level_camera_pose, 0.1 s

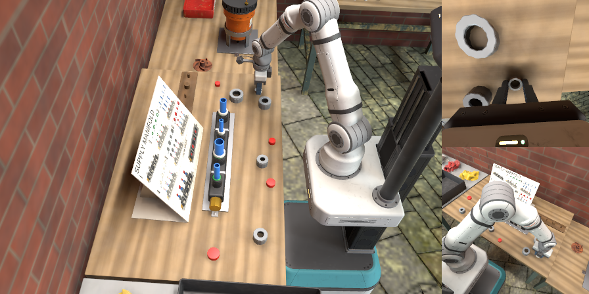R 169 1261 1332, 0 100 0, 6 0 100, 30. Base. Camera 1276, 1 78 63, 100 -1 0
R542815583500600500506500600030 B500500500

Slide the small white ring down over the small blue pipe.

R542815583500600500506500600025
